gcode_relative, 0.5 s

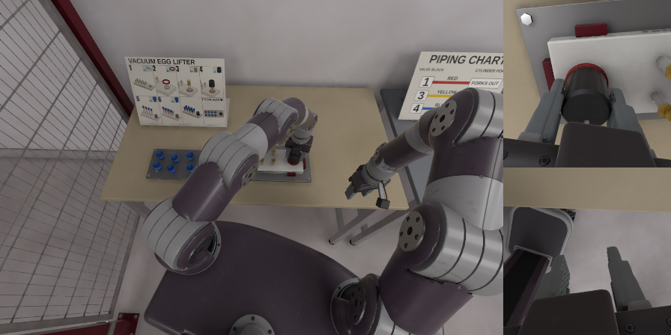R 421 -189 173, 0 0 -100, 53 -85 0, 44. L 559 45 72, 0 0 -100, -7 100 0, 48. Base. Camera 7 23 893, 46 18 -87, 36 -93 0

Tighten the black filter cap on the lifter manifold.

T2 G91 G1 X0.8 Y0.6 Z-0.2 A-0.4 B-0.3 C-2.0 S63.3
